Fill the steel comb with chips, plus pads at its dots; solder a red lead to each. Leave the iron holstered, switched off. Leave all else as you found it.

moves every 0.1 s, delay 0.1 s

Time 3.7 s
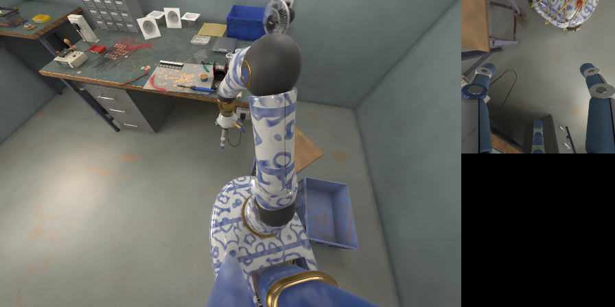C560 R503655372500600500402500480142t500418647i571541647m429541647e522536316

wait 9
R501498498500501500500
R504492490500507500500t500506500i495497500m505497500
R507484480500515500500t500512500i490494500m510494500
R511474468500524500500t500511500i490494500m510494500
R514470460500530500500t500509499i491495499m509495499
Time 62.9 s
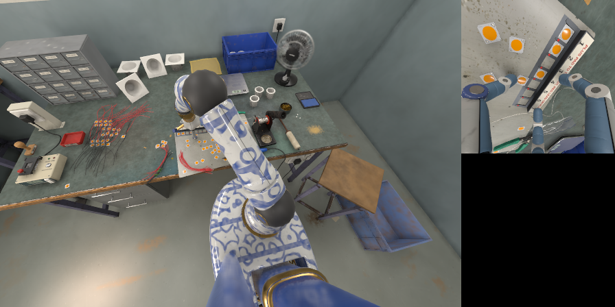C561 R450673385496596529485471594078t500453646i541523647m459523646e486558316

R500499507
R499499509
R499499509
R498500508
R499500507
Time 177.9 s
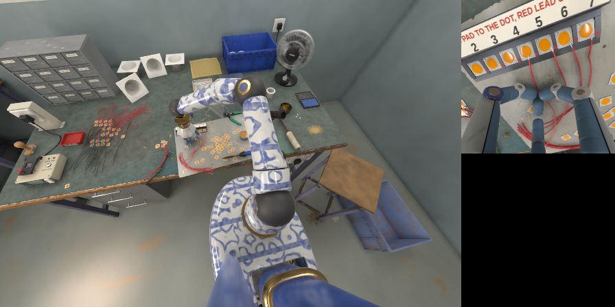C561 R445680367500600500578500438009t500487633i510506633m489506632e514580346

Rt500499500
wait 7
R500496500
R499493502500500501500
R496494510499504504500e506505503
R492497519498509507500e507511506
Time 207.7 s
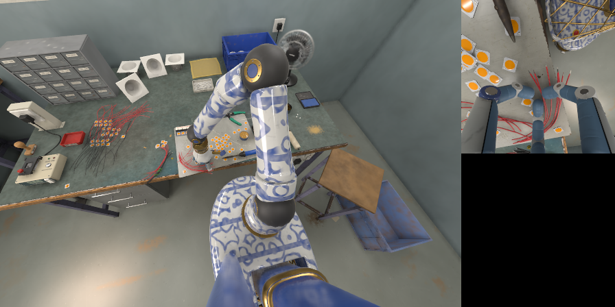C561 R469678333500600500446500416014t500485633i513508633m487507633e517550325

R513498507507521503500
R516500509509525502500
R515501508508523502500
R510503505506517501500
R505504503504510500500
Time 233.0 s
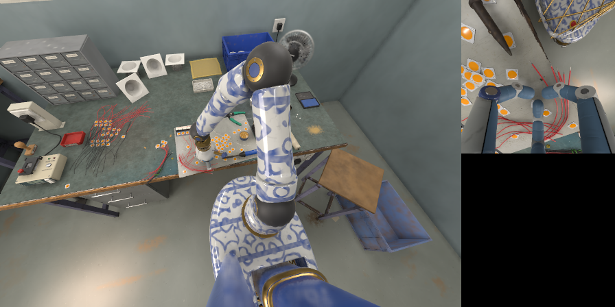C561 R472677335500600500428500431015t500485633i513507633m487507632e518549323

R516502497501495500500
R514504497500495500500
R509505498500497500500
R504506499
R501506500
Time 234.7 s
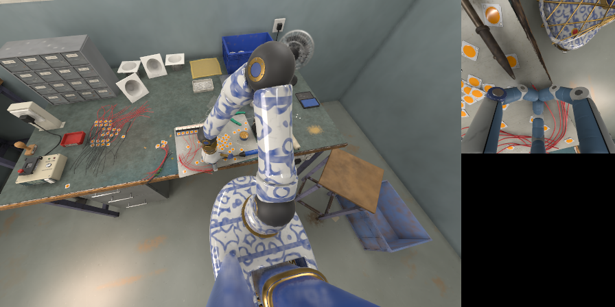C561 R478680334500600500433500426000t500493633i507504633m493504633e519548323

Rt500505500i495497500m505497500
Rt500506499
Rt500506498i494496498m506496498
Rt500504497i496497497m504498497
Rt500506496i493496495m507496495
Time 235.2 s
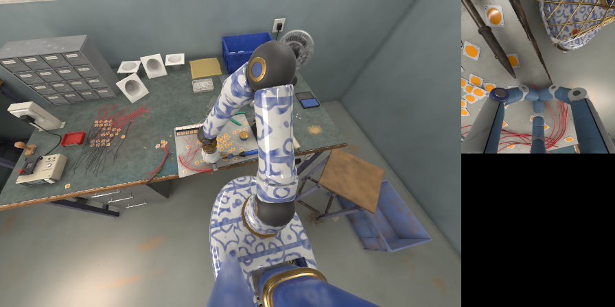C561 R478680334500600500433500426000t500494635i507504635m493504635e519548323

Rt500507495i492495494m508495494
R500502500
R500498500
R499492502
R498487504
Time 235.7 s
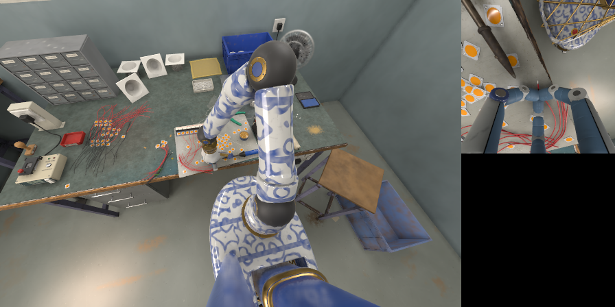C561 R478680333500600500433500426000t500495634i506504634m494504634e520548323

R498488505
R499494503
hold
hold
R509492502
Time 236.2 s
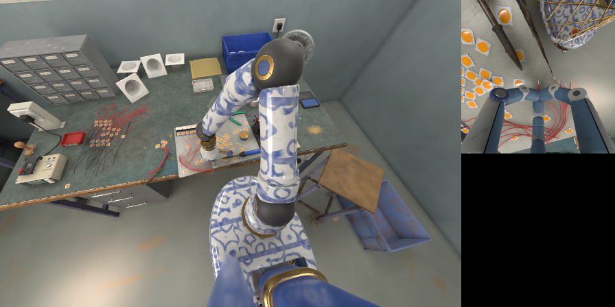C561 R477675335500600500433500426000t500495634i506504634m494504635e522546321

R518485505
R531482508e531489485
R539482511
R539479514500499500500
R530475517500497500500
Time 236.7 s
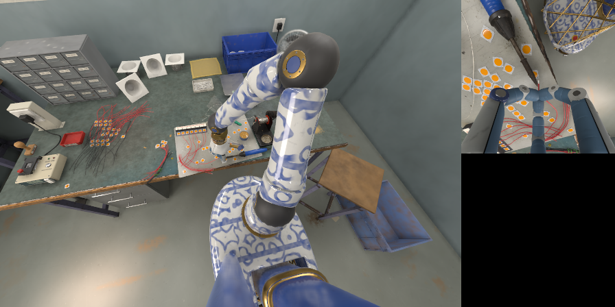C561 R491667339500600500433500426000t500495634i506504634m494504635e533542315

R510471524500491499500
R492468530500484499500
R480472533500476499500
R474478533500469500500
R464485526500462500500
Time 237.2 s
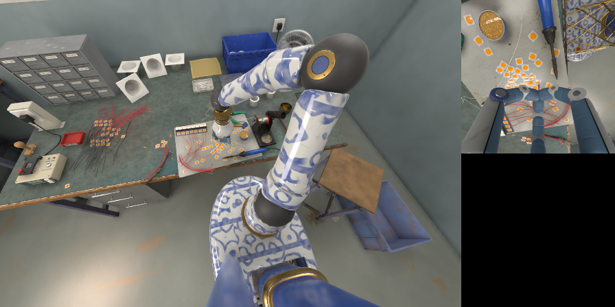C561 R493654351500600500451501413000t500495634i506504634m494504635e542540312

R457490518500459500500
R452494509500460500500
R451496503500463500500
R449496500501465501500
R449496498501468501500
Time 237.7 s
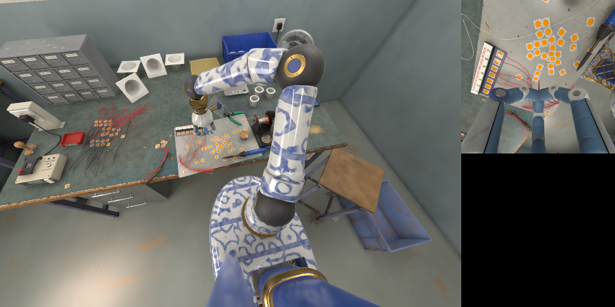C561 R468648359501600499523499403000t500495634i506504634m494504635e536552327

R449497498501470501500
R449498499500472500500
R450498502500475500500
R452500506500479501500
R461511514501487501500e468528512
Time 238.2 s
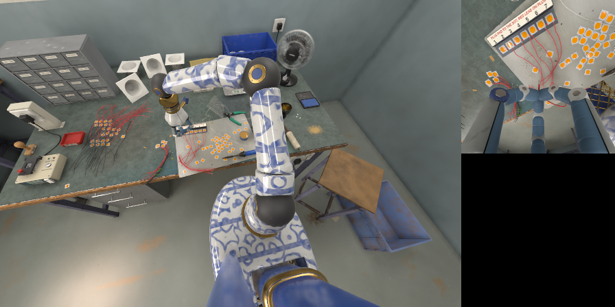C561 R442647359501600499568499427000t500495634i506504634m494504635e518563337

R472524520501494501500
R482536521
R487543518
R491547517
R494546518
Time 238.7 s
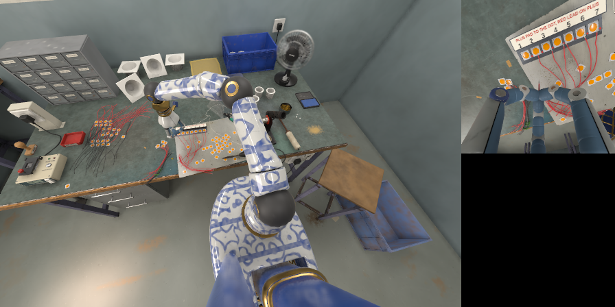C561 R429663368501600499575499433000t500495634i506504634m494504635e504579342

R497539516
R500529512
R501516507
hold
hold
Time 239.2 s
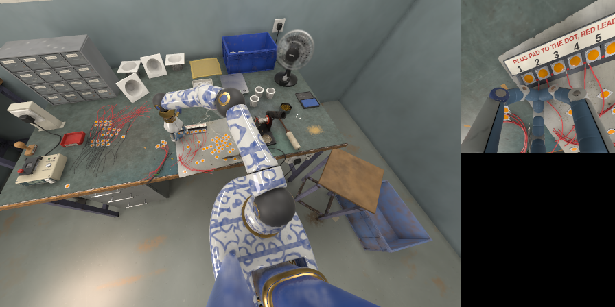C561 R428678374500600500574500433000t500495634i506504634m494504635e499590345

hold
hold
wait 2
R498501498
R495501497
R496502498
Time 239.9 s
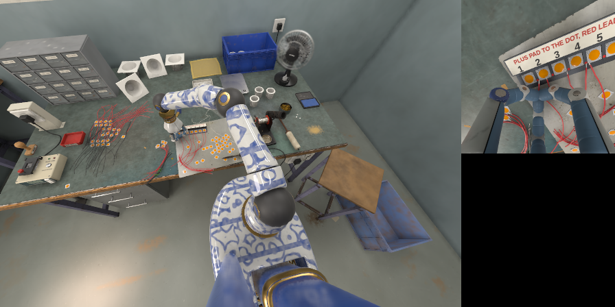C561 R428678374500600500574500433000t500495634i506504634m494504635e499590345

R498503500
R500503500
R500502500
hold
hold
hold
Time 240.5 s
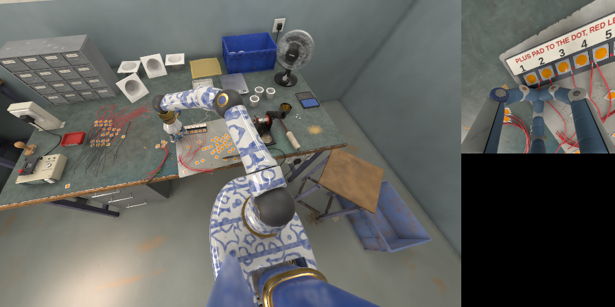C561 R427680374500600500574500433000t500495634i506504634m494504635e498591345

Rt500504497i494496495m506496495
Rt500499497i499499496m501499496
Rt500492499i505502498m495502498
Rt500491500i507503499m493504499
Rt500493500i506503500m494503500
Rm497502500
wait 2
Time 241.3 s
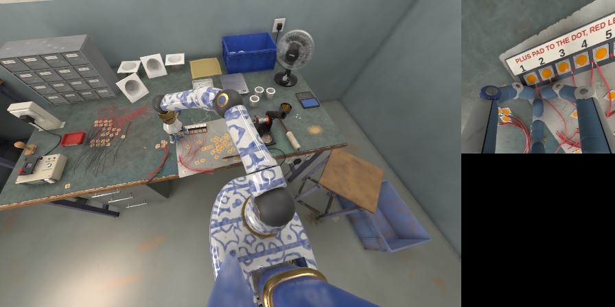C561 R427680374500600500574500433014t500485632i513507633m487507633e498591344

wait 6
R500496500
R500493500500501500500
R497493500499503503500
R494496501498506507500e511503505
R493499501497507509500e514504506
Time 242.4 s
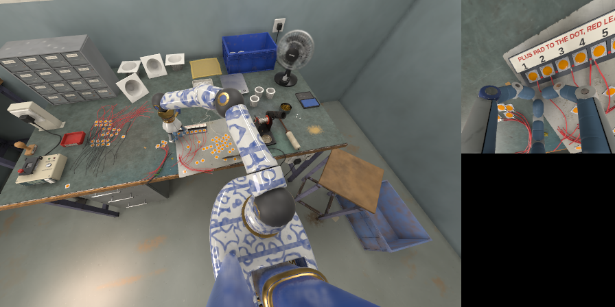C561 R426677374497600499572502431014t500485632i513508633m487507633e499590344

R493501501498507509500
R495502500499504506500
R498503500
R500504500
R501505500
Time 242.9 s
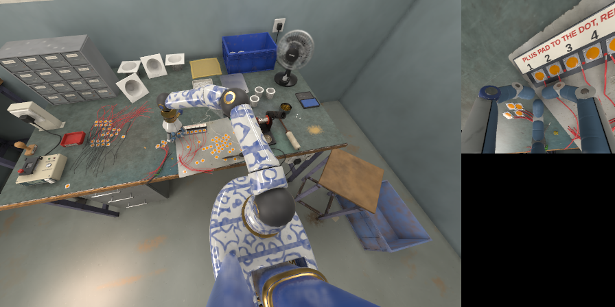C561 R423679374487599498566507425014t500485632i513508633m487507633e503592346

R502503500
R502501500
R502500500
R501499500
R500497500
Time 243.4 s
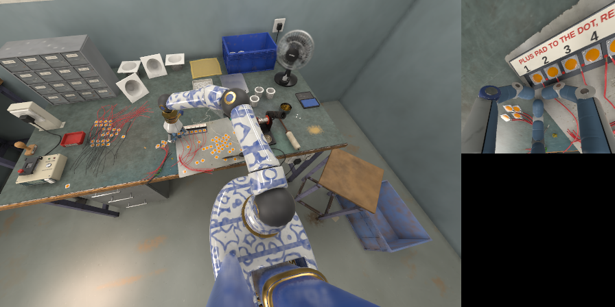C561 R424680374487599498566507425014t500485632i513507632m487507633e503592347

R501496500500500499500
R505496499501500493500
R508497498502500487500
R506498498502500489500
R503499499
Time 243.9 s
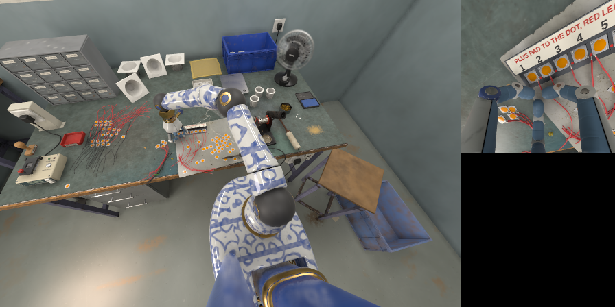C561 R426678374498600499567501425014t500485632i513507632m487507633e500591345

hold
hold
hold
R503498502500500504500
R506497503499501507500
R509498504498501509500
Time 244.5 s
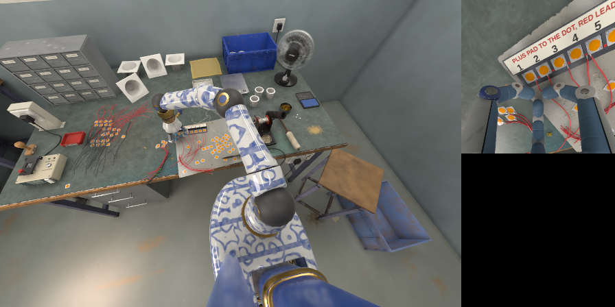C561 R427678374498600500567501425014t500485632i513507632m487507633e500590345

R508500504498500509500
R505502503499500506500
R502503501
R500504500
R501504500
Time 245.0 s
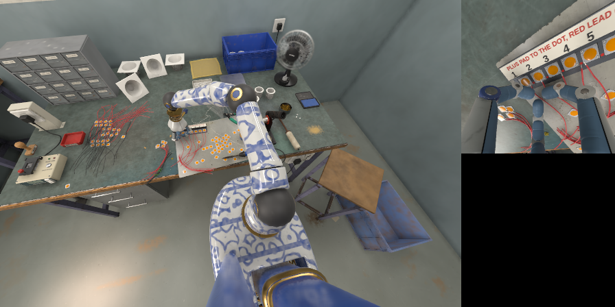C561 R430678375487599498565507425014t500485632i513507632m487507633e508589347

R502503500
R504501501
hold
hold
R500497499
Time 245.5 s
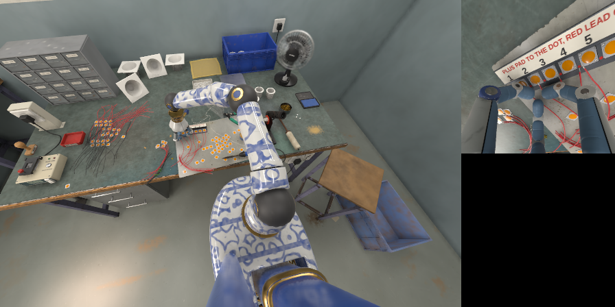C561 R431679376487599498565507425014t500485632i513507632m487507633e509589348

R501495499500500499500
R504496498501500493500
R506497497502500487500
R505498497502500489500
hold
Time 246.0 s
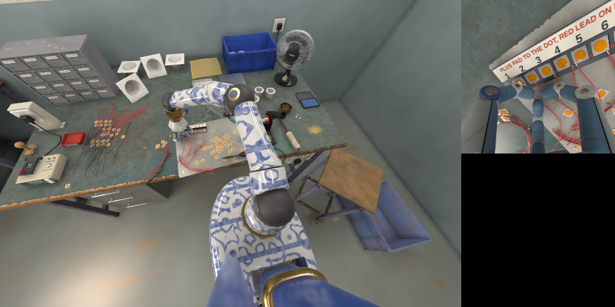C561 R432678375496600499566502425014t500485632i513507632m487507633e505588346

hold
hold
hold
R497499501500500503500
R493499502499500507500
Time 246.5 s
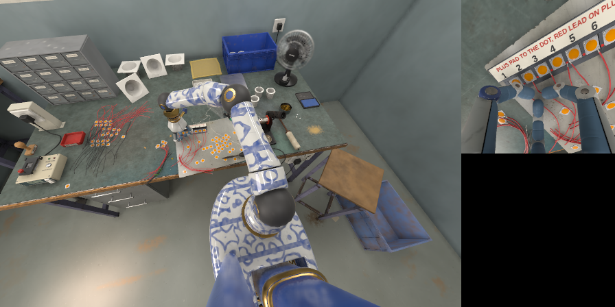C561 R433678375500600500566500425014t500485632i513507632m487507633e504587345

R492500502498500510500
R492501501498500509500
R495501501499500506500
R498503501
R500504500
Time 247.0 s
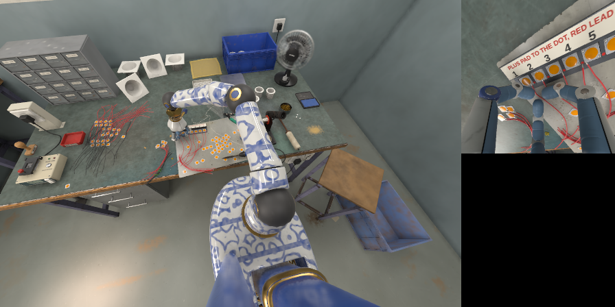C561 R429678375487599498566507425014t500485632i513507632m487507633e508589347

R501504500
R502503500
R505501501e506503502
hold
hold
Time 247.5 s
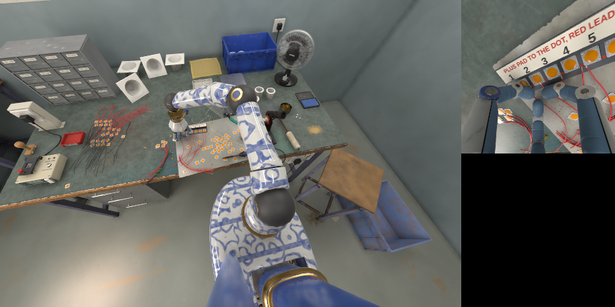C561 R431679376487599498565507425014t500485632i513507632m487507633e509590348

R500497500
R500495499500500499500
R504496498501500493500
R507498496503500487500
R505498497502500489500
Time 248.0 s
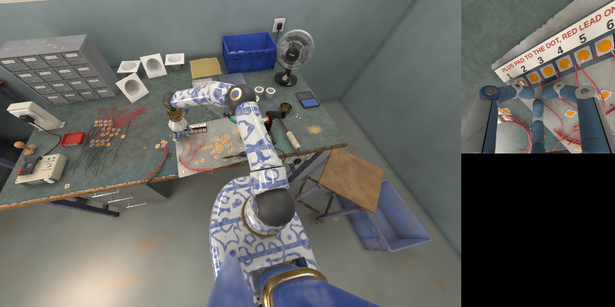C561 R432678375493600499566504425014t500485632i513508632m487507633e508589347

R502498499501500495500
hold
hold
hold
R505499502499500504500
R510498503499500507500
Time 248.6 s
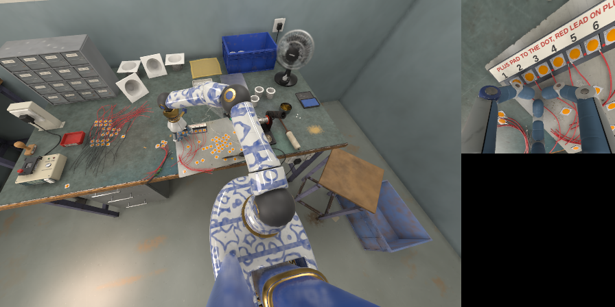C561 R433677375500600500566500425014t500485632i513508632m487507633e504588346

R513498504498500509500
R511500503498500509500
R507502502498500506500
R503503500
R500504500
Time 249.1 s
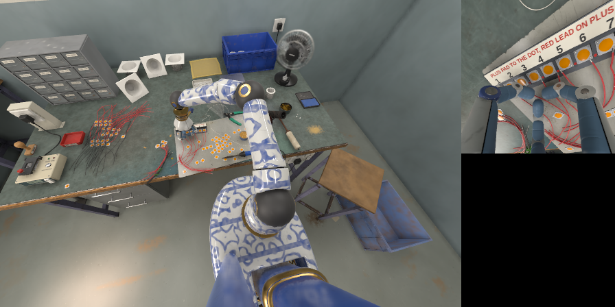C561 R438677376487599498565507425014t500485632i513508632m487507633e515586348

R500505500
R499503501
R497501502
hold
R499499501
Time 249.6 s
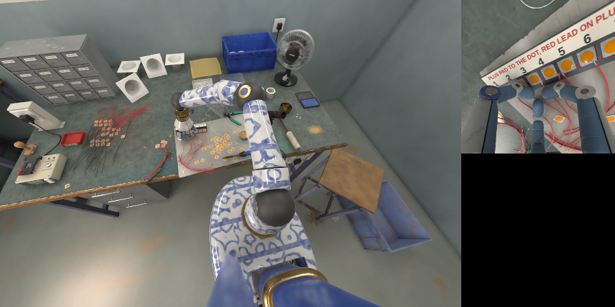C561 R437679376487599497566506425014t500485632i513508632m487507633e515588348

R500497500
R500495500501500499500
R503496498502500493500
R506498496503500487500
R505499497502500489500
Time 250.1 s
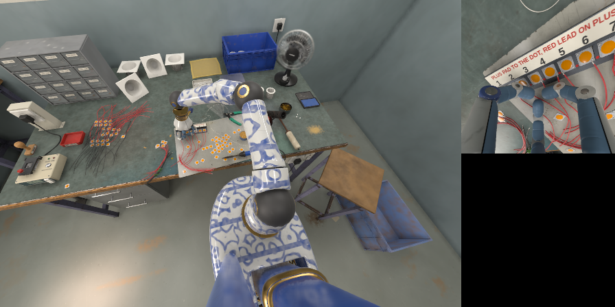C561 R437678377488599498566506425014t500485632i513508632m487507633e513587348

hold
hold
hold
hold
R509498501499500504500
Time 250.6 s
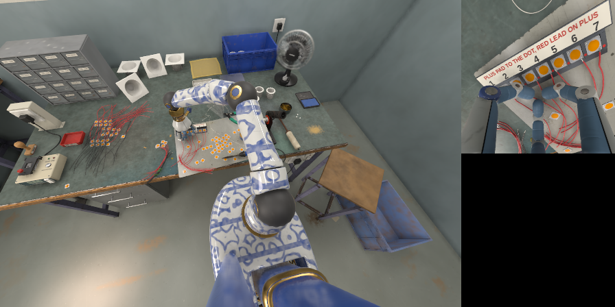C561 R439678376500600500566500425014t500485632i513508632m487507633e508586346

R517497503499500508500
R521498504498500509500
R519501503498500509500
R512503502
R505503501
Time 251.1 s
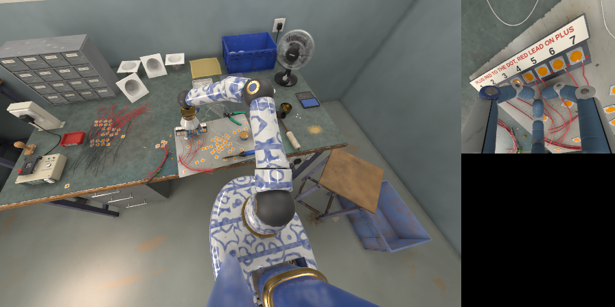C561 R446677377489599498566506425014t500485632i513508632m487507633e521583348

R500504500
R500504500
R503502500
R504501501
R506500502
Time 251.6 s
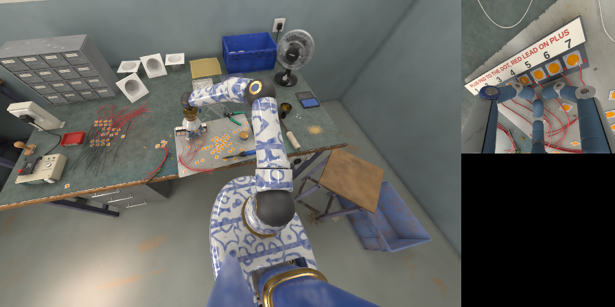C561 R448679377487599498565507425014t500485632i513508632m487507633e523584348

R506500502e508504502
R506500501e509502501
R505500501e506500500
R504499501e503499500
Re502500500
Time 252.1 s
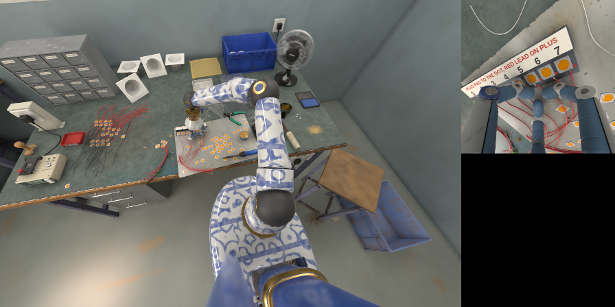C561 R450679378487599498565507425014t500485632i513508632m487507633e526585349

R500498500
R500496500500500499500
R501496499501500493500
R501497498502500487500
R500498499502500489500
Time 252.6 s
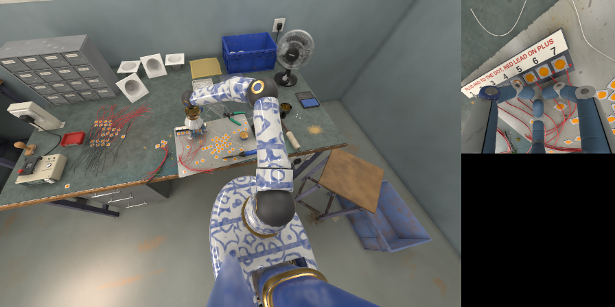C561 R451678378491600498566505425014t500485632i513508632m487507633e524584348

hold
hold
hold
hold
R505499501500500504500
R510498503499500508500
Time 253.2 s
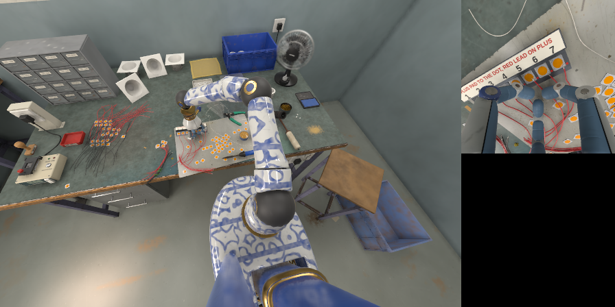C561 R451678378500600500566500425014t500485632i513508632m487507633e519583347

R513498504498500510500
R512501504498500509500
R508503502
R503503501499500502500
R500504500
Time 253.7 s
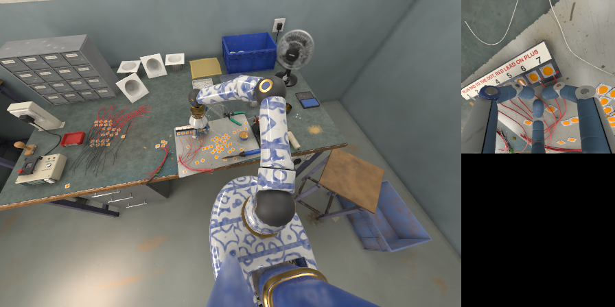C561 R456678379487599498565507425014t500485632i513508632m487507633e531583348

R500504500
R501503501
R501501502
R501500502
hold
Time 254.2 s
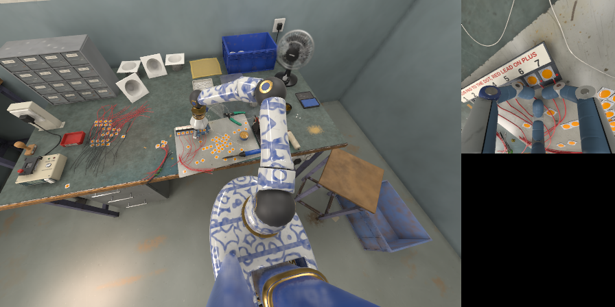C561 R456679379487599497566507425014t500485632i513508632m487507633e531584349

R500497500
R500495500501500499500
R501496497502500493500
R501498495503500487500
R500498496502500489500
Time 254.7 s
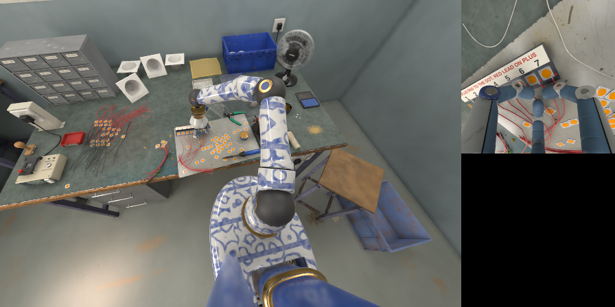C561 R457678379490600498566505425014t500485632i513508632m487507633e529582348

hold
hold
hold
hold
R494498500499500503500
